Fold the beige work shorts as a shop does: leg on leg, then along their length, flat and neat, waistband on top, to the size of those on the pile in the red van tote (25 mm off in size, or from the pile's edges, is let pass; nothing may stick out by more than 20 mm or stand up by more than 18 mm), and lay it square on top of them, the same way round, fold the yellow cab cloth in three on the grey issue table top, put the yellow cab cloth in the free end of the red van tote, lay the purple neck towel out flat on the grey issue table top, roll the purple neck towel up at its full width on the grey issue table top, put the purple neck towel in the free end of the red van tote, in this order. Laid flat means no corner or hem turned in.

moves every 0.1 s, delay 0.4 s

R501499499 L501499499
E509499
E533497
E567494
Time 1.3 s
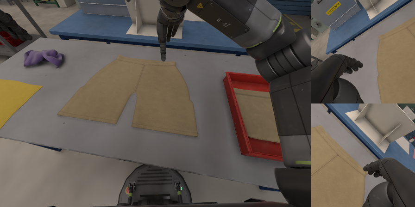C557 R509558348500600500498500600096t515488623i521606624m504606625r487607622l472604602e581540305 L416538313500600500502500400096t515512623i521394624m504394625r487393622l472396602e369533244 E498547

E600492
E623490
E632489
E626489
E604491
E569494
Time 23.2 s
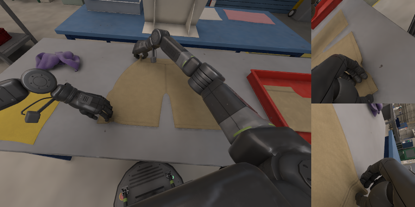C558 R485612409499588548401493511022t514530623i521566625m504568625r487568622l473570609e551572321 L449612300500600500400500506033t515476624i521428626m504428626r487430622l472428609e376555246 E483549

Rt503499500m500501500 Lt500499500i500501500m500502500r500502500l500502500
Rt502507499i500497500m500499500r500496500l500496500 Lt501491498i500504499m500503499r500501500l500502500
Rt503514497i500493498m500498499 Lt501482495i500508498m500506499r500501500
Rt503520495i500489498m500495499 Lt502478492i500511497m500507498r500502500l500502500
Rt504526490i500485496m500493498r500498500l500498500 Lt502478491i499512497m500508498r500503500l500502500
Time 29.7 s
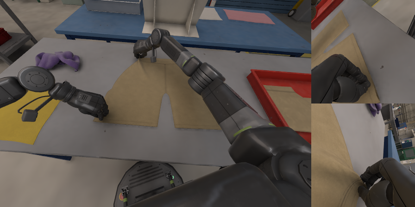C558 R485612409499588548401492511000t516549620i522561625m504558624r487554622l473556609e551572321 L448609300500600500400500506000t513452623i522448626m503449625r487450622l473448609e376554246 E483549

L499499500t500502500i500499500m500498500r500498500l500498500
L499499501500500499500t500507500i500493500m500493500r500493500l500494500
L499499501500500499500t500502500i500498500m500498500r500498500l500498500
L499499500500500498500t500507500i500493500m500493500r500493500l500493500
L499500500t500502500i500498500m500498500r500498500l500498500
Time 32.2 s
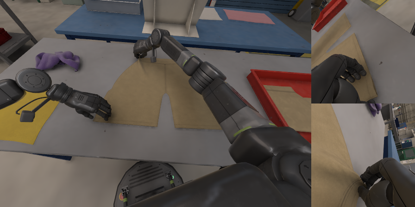C558 R485612409499588548401492511000t516549620i522561625m504558624r487554622l473556609e552571321 L446612301506600500400506506052t515486624i521420626m504419625r487419622l472418610e375556244 E483549

Lt502471493i499515497m500508498r500503500
Lt502469492i499515497m500509498r500504500l500503500
Lt499512502i500495501m500499501r500498500l500498500
Lt498525505i501489502
Lt498526504i501487502m500494502
L500502499t499516502i501492501
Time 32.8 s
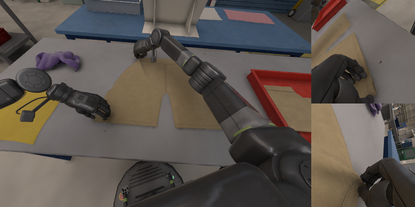C558 R485612409499588548401492511000t516549620i522560625m504558624r487554622l473556609e552571321 L446612301506600499400506506022t517465621i520431624m504426624r487425622l472424610e375556244 E483549

Lt499513501i500498500
Lt500502501i500502500m500501500r500504500l500504499
Lt500492499i500506499m500503499r500505500
Lt501482497i499510498m500506498l500503500
Lt502475494i499513498m500507498
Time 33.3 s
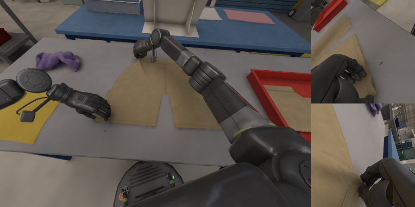C558 R485612409498588548401492511000t516549620i522561625m504558624r487554622l473556609e551571321 L446612301507600499400507506043t515479624i521420626m504422626r487423622l472422610e375556244 E483549

Lt503469489i499516496m500510498r500502500l500502500
Lt502483494i500512498r500504500l500504500
Lt500499500i500506499m500504500r500506500l500506500
Lt499505503i500503500l501505500
Lt499508504i500501501m500500501r500502500l501502500
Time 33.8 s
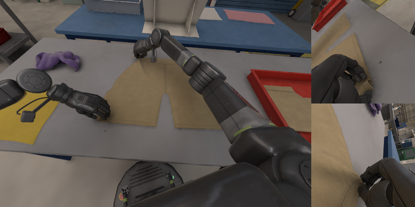C558 R485612409499588548401492511000t516549620i522560625m504558624r487554622l473556609e552571321 L446612301507600499400507506015t517460620i520432624m504429624r487428622l472426609e375556244 E483549

Lt499514505i501497501m500498501r500498500l500498500
Lt499518504i501494501m500496501r500496500l500496500
Li501494501m500496501
Lt499513502i500495501m500497501l500498500
Lt499507502i500500501m500501501r500501500l500501500
